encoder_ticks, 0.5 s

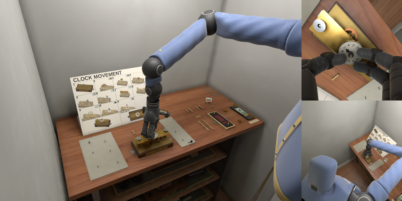R joints 89 28 -109 108 -71 -7 69, 675 -76 941, 0 0 -100, -17 99 0, 15, tips 0 -22 159, 15 19 161, -15 14 158. Torso joints 860. Base. Camera 293 612 1630, 42 -74 -53, -86 -52 4
3058,2367,805,3275,1237,1963,2833,15,0,-22,159,15,19,161,-15,14,158,860,0,0,2048

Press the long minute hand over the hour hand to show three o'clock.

3086,2376,795,3305,1234,1979,2748,22,0,-23,159,15,22,160,-15,20,160,860,0,0,2048
